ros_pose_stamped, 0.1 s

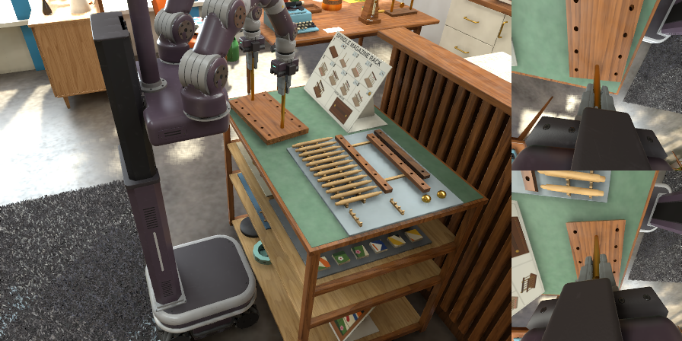R 425 108 199, 0 0 -100, -96 -26 0, 14. L 392 367 196, 0 0 -100, -100 -5 0, 14. Base. Camera -150 -1159 908, 27 74 -62, 94 -35 -1
right_pose: {position: {x: 0.4245, y: 0.1084, z: 0.1990}, orientation: {x: 0.795, y: -0.607, z: 0.000, w: 0.002}}
right_gripper: {position: 0.0139}
left_pose: {position: {x: 0.3919, y: 0.3669, z: 0.1957}, orientation: {x: 0.725, y: -0.689, z: 0.000, w: 0.001}}
left_gripper: {position: 0.0142}
base: {forward: 0.0000, left: 0.0000, turn_left: 0.000}

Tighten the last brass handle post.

right_pose: {position: {x: 0.4244, y: 0.1075, z: 0.1990}, orientation: {x: 0.617, y: -0.787, z: -0.002, w: 0.007}}
right_gripper: {position: 0.0001}
left_pose: {position: {x: 0.3921, y: 0.3674, z: 0.1965}, orientation: {x: 0.529, y: -0.848, z: -0.004, w: -0.004}}
left_gripper: {position: 0.0001}
base: {forward: -0.0001, left: 0.0001, turn_left: 0.000}
